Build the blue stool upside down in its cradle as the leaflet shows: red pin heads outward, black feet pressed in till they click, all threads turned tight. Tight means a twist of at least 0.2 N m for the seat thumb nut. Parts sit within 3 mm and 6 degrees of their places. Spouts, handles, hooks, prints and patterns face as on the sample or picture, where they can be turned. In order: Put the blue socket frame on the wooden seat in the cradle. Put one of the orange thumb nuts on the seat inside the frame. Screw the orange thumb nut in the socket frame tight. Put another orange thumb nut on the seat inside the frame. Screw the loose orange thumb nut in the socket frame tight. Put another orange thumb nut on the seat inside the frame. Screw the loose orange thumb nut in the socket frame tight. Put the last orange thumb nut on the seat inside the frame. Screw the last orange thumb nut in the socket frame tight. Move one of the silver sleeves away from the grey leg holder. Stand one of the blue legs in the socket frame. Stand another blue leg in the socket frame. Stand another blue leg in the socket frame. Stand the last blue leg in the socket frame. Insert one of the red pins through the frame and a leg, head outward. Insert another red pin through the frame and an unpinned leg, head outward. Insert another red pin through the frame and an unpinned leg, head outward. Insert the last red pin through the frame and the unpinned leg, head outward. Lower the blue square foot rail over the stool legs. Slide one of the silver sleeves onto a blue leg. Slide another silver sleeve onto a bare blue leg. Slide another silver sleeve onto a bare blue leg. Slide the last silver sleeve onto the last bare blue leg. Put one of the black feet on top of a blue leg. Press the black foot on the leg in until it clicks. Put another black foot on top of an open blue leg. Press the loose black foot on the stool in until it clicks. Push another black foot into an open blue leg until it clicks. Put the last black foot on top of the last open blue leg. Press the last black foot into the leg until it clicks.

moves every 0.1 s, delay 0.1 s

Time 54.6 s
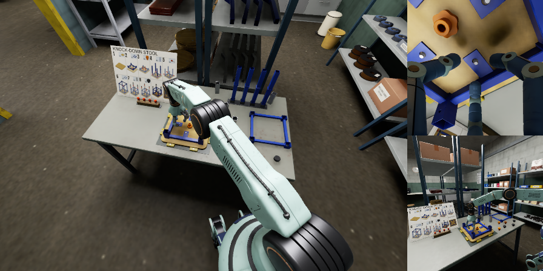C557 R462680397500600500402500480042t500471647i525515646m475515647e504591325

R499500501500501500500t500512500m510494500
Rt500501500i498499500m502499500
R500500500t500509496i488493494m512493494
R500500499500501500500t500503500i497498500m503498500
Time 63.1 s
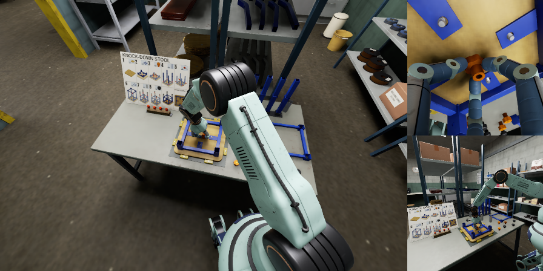C557 R499684374525597508592474530023t500481647i517509647m483510646e511558320

Rt500507497i490495496m509495496
R500498500t500506497i492495496m507496497
R500489500t500506497i492495496m507496496
R498478500499500502500t500506498i492495496m509496496
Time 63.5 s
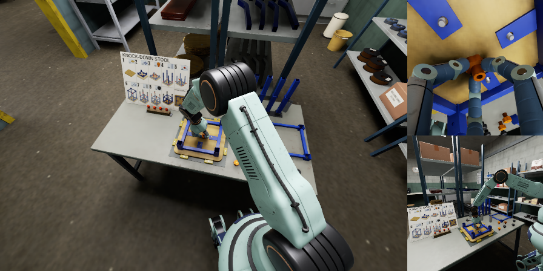C557 R499683374525597508592474530018t500483646i514509646m484508646e512557319

R490470501497500509500t500506497i491494495m510495495
R482469501495500515500t500507497i490493495m511494495
R472474501494500517500t500508497i489493494m512494494
R465481501494500518500t500508496i488492493m513493493
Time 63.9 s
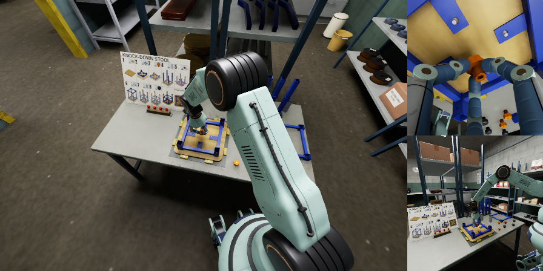C557 R493671374510599503594490531017t500484645i514509646m484508646e516549317

R460488501494501518500t500509496i487491492m514493492
R459494501494501519500t500510496i486490492m515493492
R459501501494500519500
R459505501494500519500t500509496i487491492
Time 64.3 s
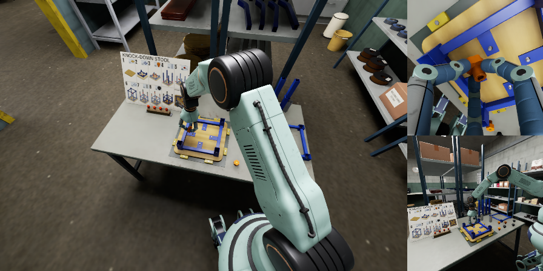C557 R475667374483598494594518530017t500485645i513509646m484508646e516551318

R459510500494500519500t500508496m514493493
R461513500494500519500t500507496i489492493m513494493
R460515500494501519500t500506497i490492494m512495494
R461517500494501519500
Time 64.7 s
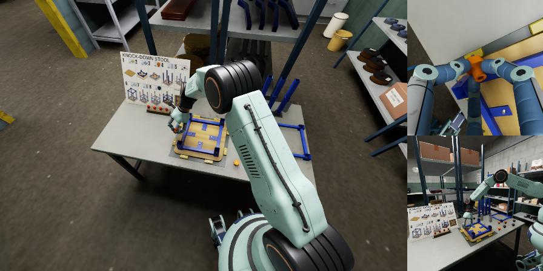C557 R457670374458590486585544528017t500485645i513510646m484507646e513562323

R461519499494500519500t500507497i489491494m513494493
R461519499494500520500t500508497i489491493m514494493
R461519498494501520500
R462519497494501519500
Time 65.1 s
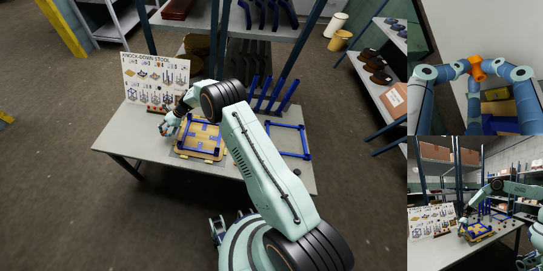C557 R439677373435573478569568523017t500485645i513510646m484507646e510579327

R463519496494500518500t500507497i489492494m513495494
R465518496495500517500i490492494m512495494
R472514496496501514500t500506497i491492494
R481509496497501510500i492493495m511496495
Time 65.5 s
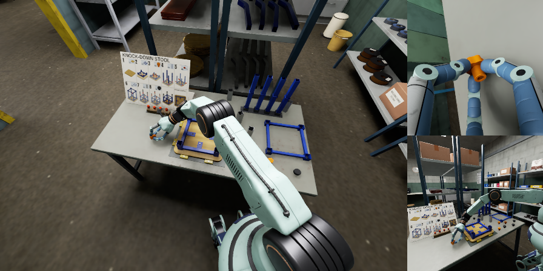C557 R424684372420553473550585517017t500485646i513510646m484508647e506600327

R491505498t500505498
R497503499499500502500
Rt500506498
hold
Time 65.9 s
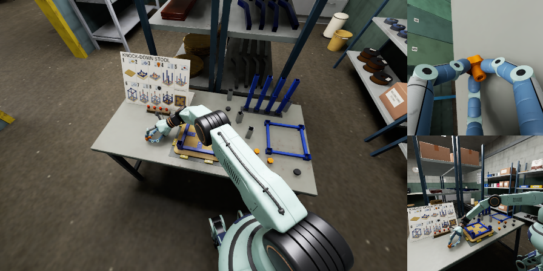C557 R420685371416547472545588515017t500484646i513509646m484508647e506605327

hold
R500504500
R500509500t500505498i493494496m509496496
R500510500t500504498
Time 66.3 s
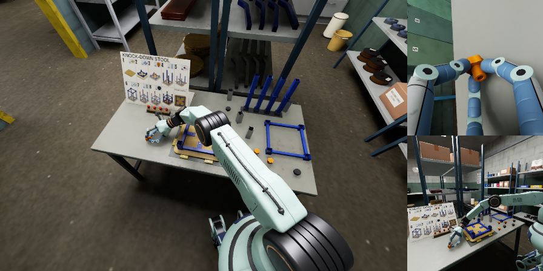C557 R420687371416547472545588515017t500485646i513510646m484508647e506607327

R500507500i494494496m508496496
R500504500
Rm508497496
Rt500506497i493495496m509497496
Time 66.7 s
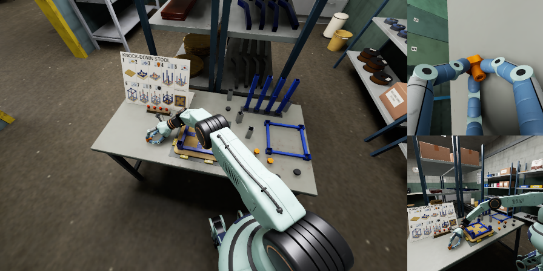C557 R420689371416547472545588515017t500484646i513509646m484507646e506610326

Rt500507497i491494496m510496495
Rt500506497i493495496m508497496
Rt500502500i498498499m503499499
R499500500t500498500i501500500m499501500
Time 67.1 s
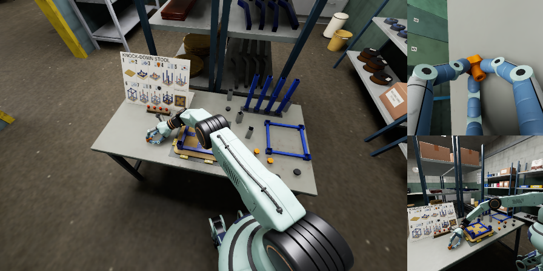C557 R420689371416547472545588515017t500484646i513509646m484507646e506609326

R499499500t500496500i503502500m497502500
R501499501t500495500i505503500m495503500
R510494503t500488500i510505500m491506500
R518490506502499500500t500491500i509504500m493505500
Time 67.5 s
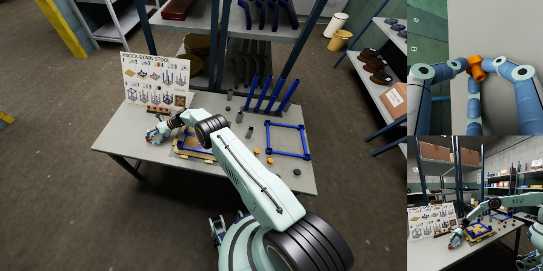C557 R420689371416547472545588515025t500479646i517511646m481509646e507608327

R516491505508496499500t500494500m496504500
R509494502513492498500
R504496501516491498500
R504496501517490498500
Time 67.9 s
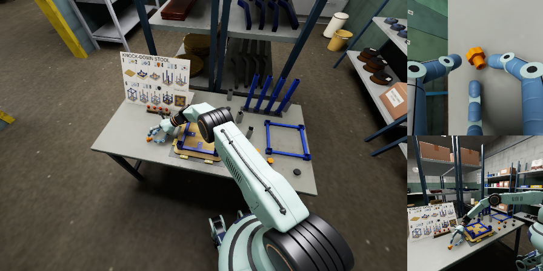C557 R426685373419552473544584530041t500471646i524514646m475514646e508600328

R505495500516490498500
R505495500516489497500m500501500
R505496500516489497500
R505496500515489498500
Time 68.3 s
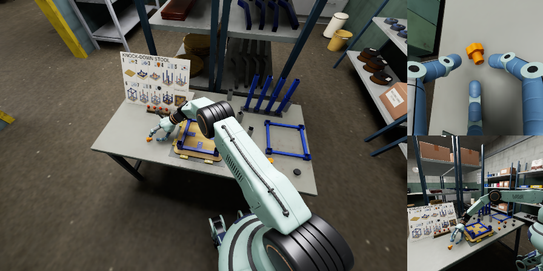C557 R428684373425561475540572557041t500471646i524514646m475514646e507592328

R505496499515489498500
R504495499515488497500
R504495499515487497500
R504495499514487497500
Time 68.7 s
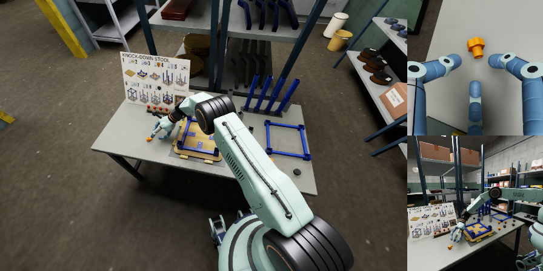C557 R431682373431569477531555577041t500471646i524514646m475515646e507586327

R505496498514487497500
R504496498513487496500
R504496498513486496500
R504495498513486497500
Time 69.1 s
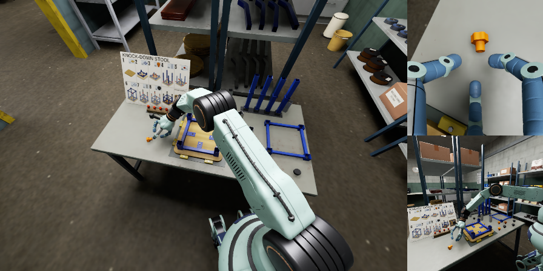C557 R433680373439577480516537592041t500471646i524514646m475515646e505580325

R505496497513485497500
R504495497512485496500
R504496497511486496500
R504496497511485496500
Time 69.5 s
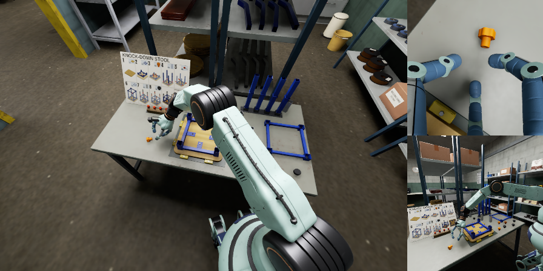C557 R435679372448583482496518598041t500471646i524514646m475515646e504575323

R504497497511485496500
R504496497511485496500
R504496496510484496500
R504497496509484496500
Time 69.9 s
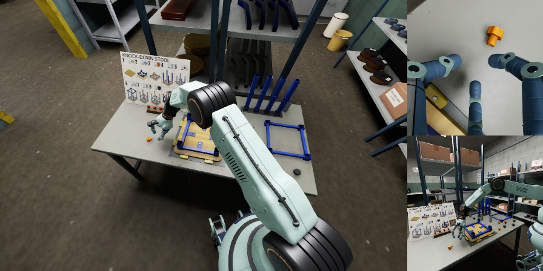C557 R437677370456589486474503597041t500471646i524514646m475515646e503570321

R504496497509484495500
R504497496509483495500
R504497496508483495500
R504497496508483495500
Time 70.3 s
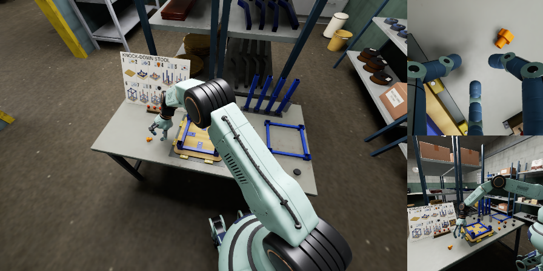C557 R439676369466593488450493587041t500471646i524514646m475515646e501567318

R504497496508483495500
R504498495507483495500
R503498495506483495500
R503498495506483495500
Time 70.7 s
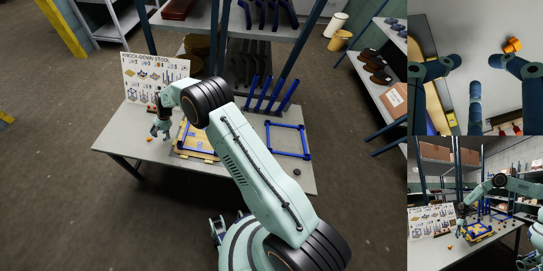C557 R441675367476597491429488570041t500471646i524514646m475515646e499564316

R504498496506483494500
R504499496506482494500
R504499495505482494500
R504499495504482494500
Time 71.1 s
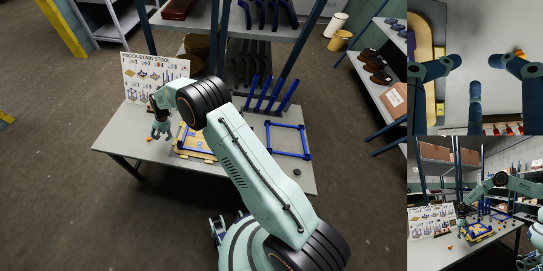C557 R443674365486599495413490548041t500471646i524514646m475515646e497563314

R504499495504482494500
R504500495504482494500
R504500495503483493500
R503500495502484493500
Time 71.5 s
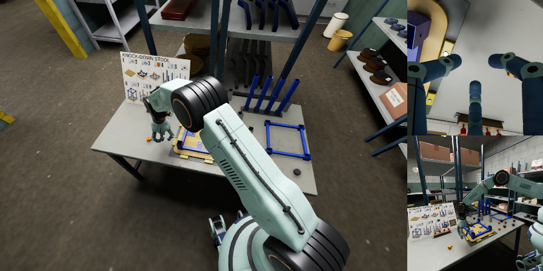C557 R445674363496600498403496522041t500471646i524514646m475515646e495562312

R502500496502485494500
R502500497501488496500
R502500498500494498500
R501500499500498499500
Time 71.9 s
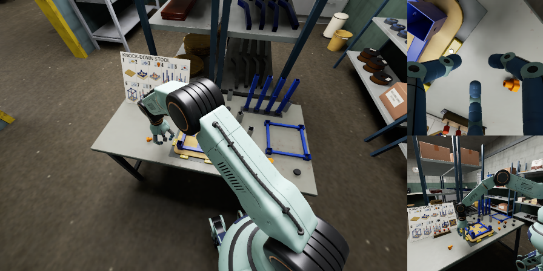C557 R446674362503600500400503502041t500471646i524514646m475515646e494562310

hold
hold
B501501500
B504505500
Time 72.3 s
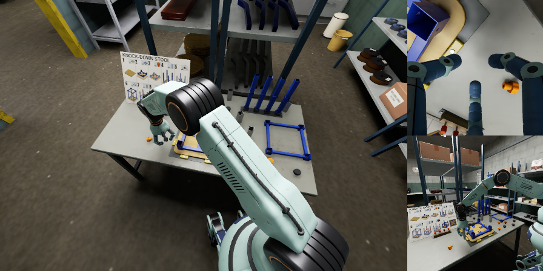C557 R446674362504600500400504501041t500471646i524514646m475515646e493562310

B509512500
B515518500
B520523500
B523527500
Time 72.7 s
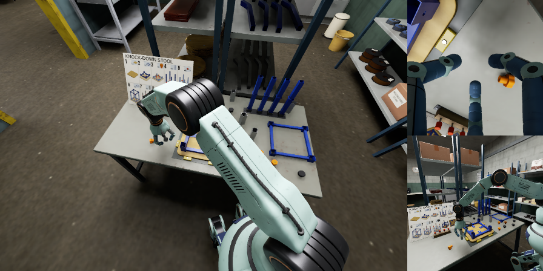C557 R446674362504600500400504501041t500471646i524514646m475515646e494562310

B526531500
B528534500
B529535500
B529536500
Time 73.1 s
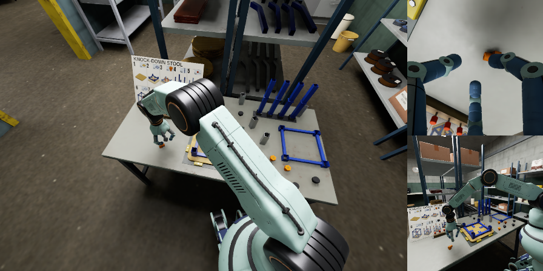C557 R447674362504600500400504502041t500471646i524514646m475515646e494562310

B528535500
B527533500
B525530500
B521525500
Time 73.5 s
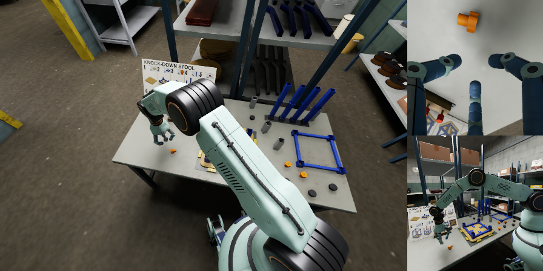C557 R447674361504600500400504502041t500471646i524514646m475515646e494562310

B517520500
B513515500
B507509500
hold
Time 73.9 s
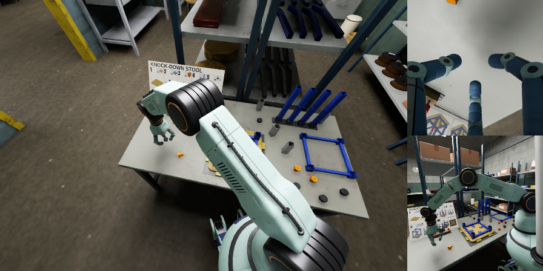C557 R447674361504600500400504502041t500471646i524514646m475515646e494562310

hold
hold
hold
hold
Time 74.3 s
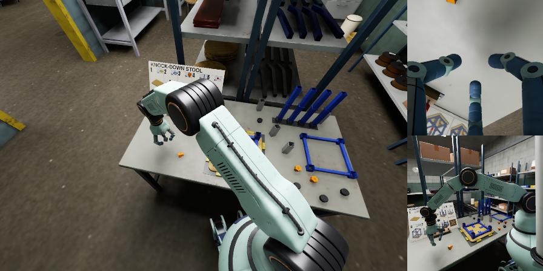C557 R446674362504600500400504502041t500471646i524514646m475515646e494562310

hold
hold
R501500499500495498500
R502501497501490496500
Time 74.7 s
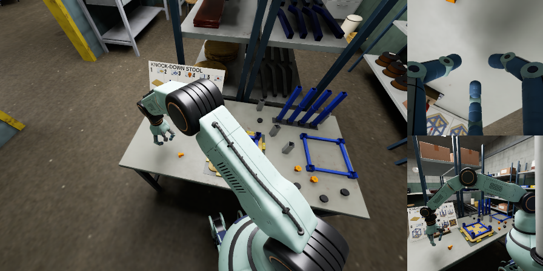C557 R447674361505600500400505499041t500471646i524514646m475515646e493562310

R502501496501486494500
R503501495501484493500
R504501495500482493500
R503501495499482493500
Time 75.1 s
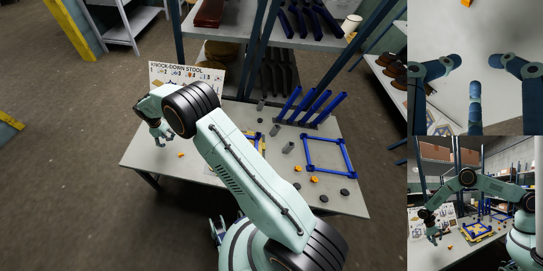C557 R448674360514599504404515476041t500471646i524514646m475515646e491563308

R503501495499483492500
R503502495499483492500
R503502495499483492500
R503502495498483492500
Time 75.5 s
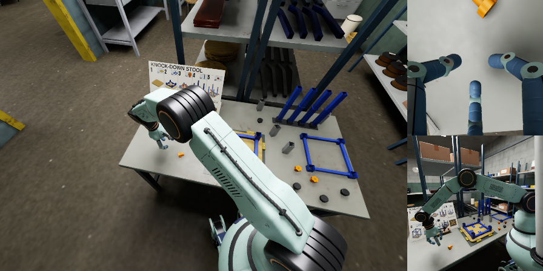C557 R450675358524597507416525452041t500471646i524514646m475515646e488565307

R503502494497483492500
R503503495497483492500
R503503495497483492500
R503502495496483491500
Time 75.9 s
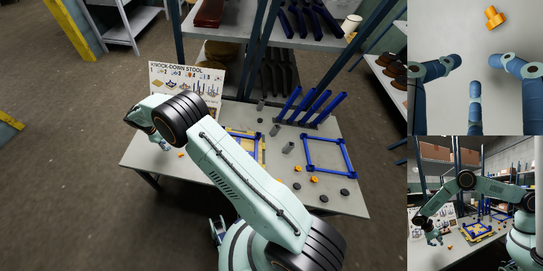C557 R451676355534594510434531431041t500471646i524514646m475515646e485567305

R503502495496484491500
R503503495496484491500
R502503494495484491500
R502503494494484491500
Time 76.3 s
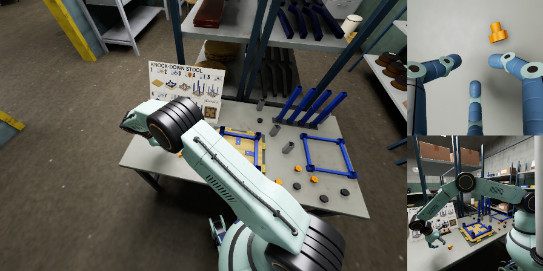C557 R453677353543589513458533415041t500471646i524514646m475515646e482570303

R503504495494485491500
R503503495494485491500
R502503495494485491500
R502503495493485490500
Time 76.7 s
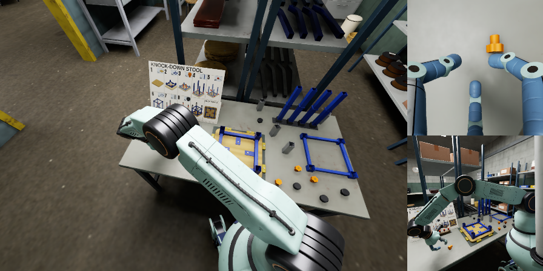C557 R454678351552584516483529406041t500471646i524514646m475515646e479574301

R502504495493486490500
R502504495492486490500
R502503495492486490500
R502504495492486490500
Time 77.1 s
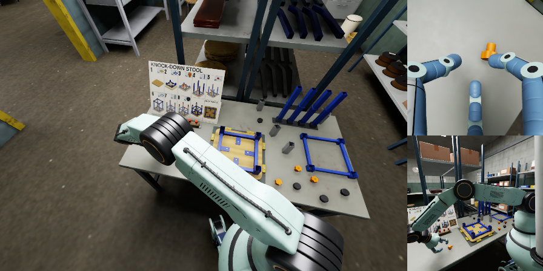C557 R455679349561577519508518402041t500471646i524514646m475515646e476580299

R502504495491487490500
R502504495491487490500
R502503495491487490500
R502504495490487490500
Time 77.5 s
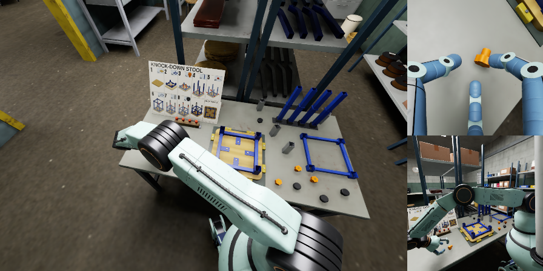C557 R456681347568570521528502404041t500471646i524514646m475515646e474585298

R502504496490488489500
R502505495490489489500
R502504495489489489500
R502504495489489489500
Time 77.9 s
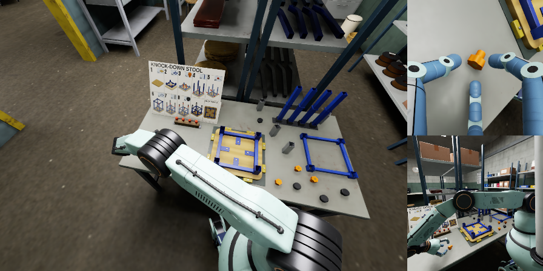C557 R457682345575562523543481412041t500471646i524514646m475515646e471592296

R502504495489489490500
R501504496490490490500
R501503497492493492500
R501503497494495494500
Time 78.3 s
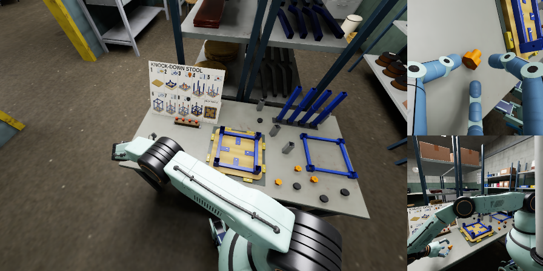C557 R458684343580555525551461423041t500471646i524514646m475515646e470599294

R500501499497497497500
R500500500499499499500
hold
hold
R507506502500502500500
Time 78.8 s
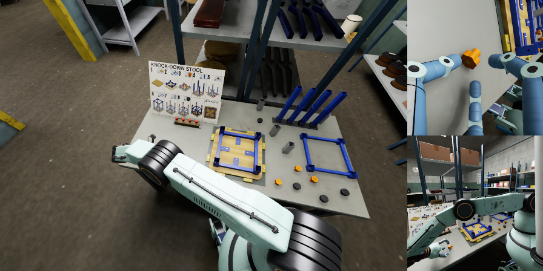C557 R458684343581553526552458425041t500471646i524514646m475515646e470600293

R514511505500504500500
R516512506
R514509504500501500500
R508505502
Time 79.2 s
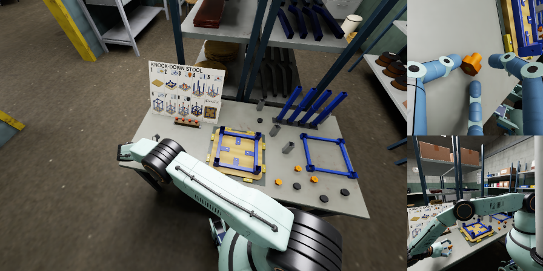C557 R464688344582553523549458424041t500471646i524514646m475515646e472601296

hold
Rt500500501
Rt500499501
Rt500504501i496497500m505497500
Rt500511500i490494500m510494500
Rt500511500
